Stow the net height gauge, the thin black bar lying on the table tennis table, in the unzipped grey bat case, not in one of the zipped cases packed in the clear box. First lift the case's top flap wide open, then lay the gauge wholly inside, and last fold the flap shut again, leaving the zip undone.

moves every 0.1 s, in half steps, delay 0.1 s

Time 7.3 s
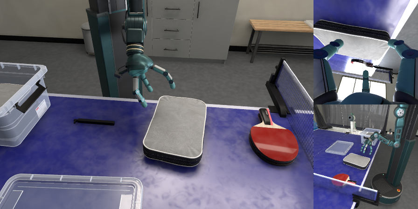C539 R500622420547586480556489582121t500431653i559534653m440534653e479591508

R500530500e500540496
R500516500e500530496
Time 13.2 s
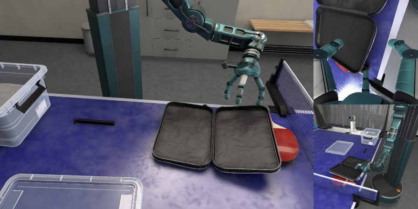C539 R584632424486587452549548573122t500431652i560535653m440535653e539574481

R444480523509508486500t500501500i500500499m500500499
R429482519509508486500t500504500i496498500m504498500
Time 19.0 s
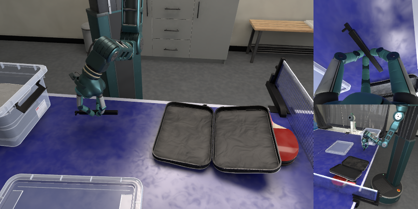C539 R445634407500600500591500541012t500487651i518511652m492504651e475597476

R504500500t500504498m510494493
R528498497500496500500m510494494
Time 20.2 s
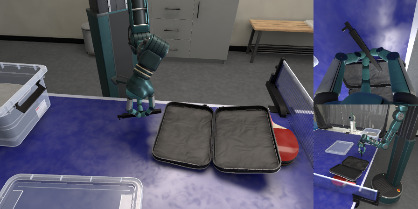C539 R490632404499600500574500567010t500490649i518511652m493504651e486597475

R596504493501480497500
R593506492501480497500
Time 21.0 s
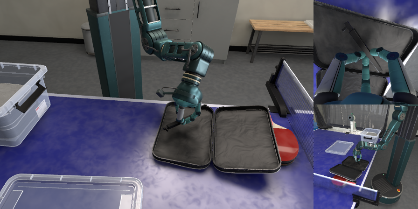C539 R527639400499600500549500587010t500490649i518511652m493504651e499593469

R500530500t500488502i500500498m491505500
R500516500t500482503i506503500m483510502
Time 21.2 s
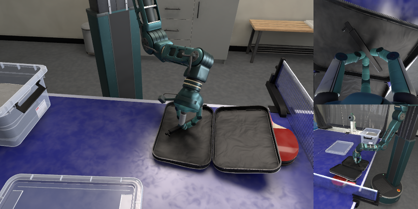C539 R528644400500600500548500588010t500490649i518511652m493504651e499593469

Rt500483503i507504500m482510502
Rt500489502m486508502
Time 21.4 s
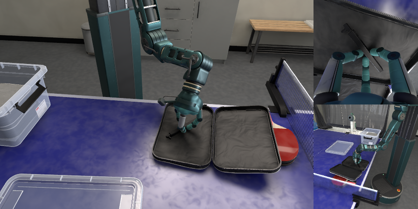C539 R528646400500600500548500588022t500480651i519511651m487508651e499593470

Rt500496501i503502501m494503501
R500494500
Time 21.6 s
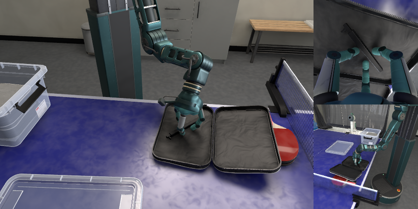C539 R528646400500600500548500588040t500471652i524514652m476514652e499593470

R504472498500500496500t500501500
R512444496499502494500
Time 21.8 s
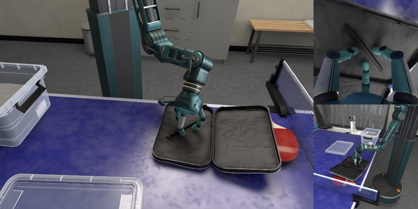C539 R528646400500600500548500588043t500470653i525515652m474515653e499593470

R531428495497506490500
R554424496497508486500i499500500m501499500
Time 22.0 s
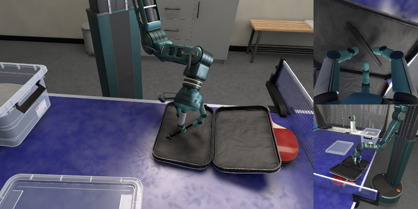C539 R529640400502600499548499588042t500471653i525515653m474515653e499593469

R575434497498510483500
R588450499498510483500
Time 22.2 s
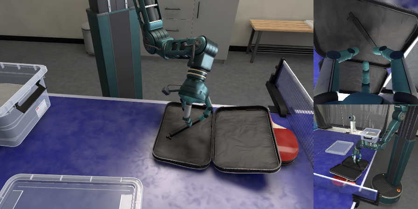C539 R535631399508600498551498586042t500471653i525515653m474515653e502591467

R595462500499508485500
R599470500499508485500t500501500
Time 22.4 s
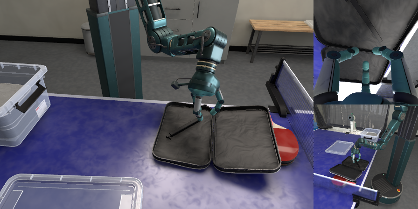C539 R545626399514599496554495584041t500471653i525514653m475514653e506588464

R602480500498508483500
R602490500498510483500
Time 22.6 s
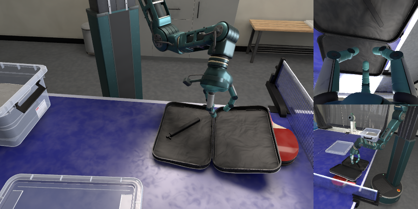C539 R556622399520598495556493582041t500471653i525514653m475514653e512585462

R601496499499510480500
R598502498499510480500i499499500m501500500
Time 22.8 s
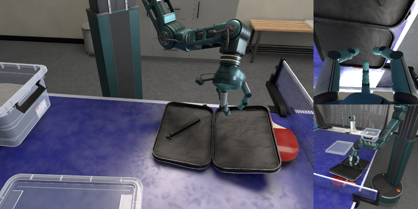C539 R567621400525597494559490580040t500472653i525514653m475514653e517582461

R596506497499510480500
R588506496499510480500
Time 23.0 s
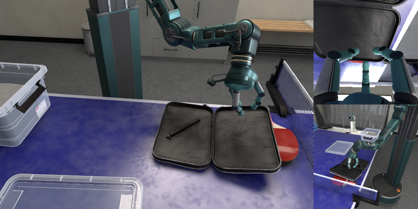C539 R579621400532594493561485578040t500472653i525514653m475514653e522578460

R575506497498508483500
R558508499500506487500
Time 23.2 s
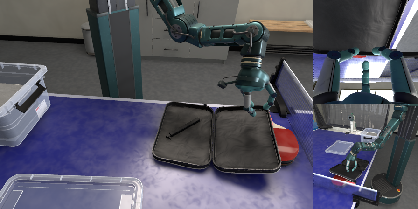C539 R589622399539592491562481576039t500472653i524514652m476514653e527574459

R531504499500502491500
hold
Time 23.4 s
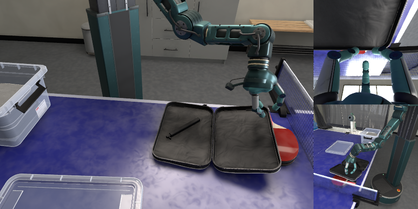C539 R596623399543590490563478574039t500472653i524514652m476514653e530571458

hold
hold
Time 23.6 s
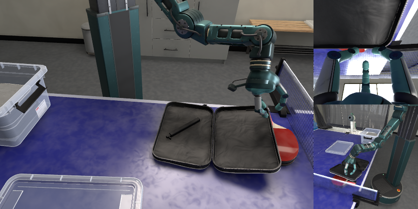C539 R597623399544589490563477574039t500472653i524514652m476514653e530571458

R505526497501502502500t500504500i498499500m503498500
R513548495t500506500i496497500m505497500
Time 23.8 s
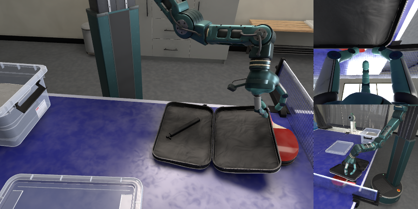C539 R597623399545589490563477574039t500472653i524514652m476514653e530571458

R515550494499500503500t500506500
R512540496t500506500i496497500m505497500
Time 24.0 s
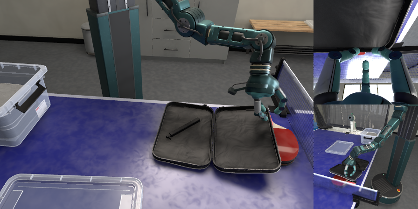C539 R598628399544589490564477574034t500475653i522513653m478513653e532569457

R508524498t500506500i496497500m505497500
Rt500506500i496497500m505497500
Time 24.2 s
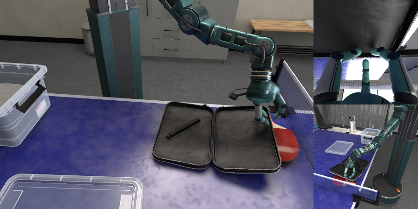C539 R600633398543590490564478574028t500479653i520511653m481511653e534566456

R502500499t500506500i495497500m505497500
Rt500506500i495497500m505497500
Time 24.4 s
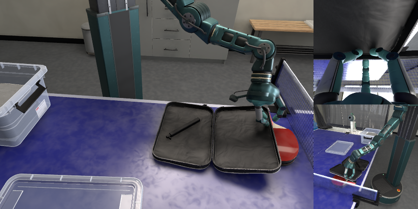C539 R600634398543590490564478574021t500482653i517510653m484509653e535564456

Rt500506500i495497500m505497500
Rt500506500i495497500m505497500
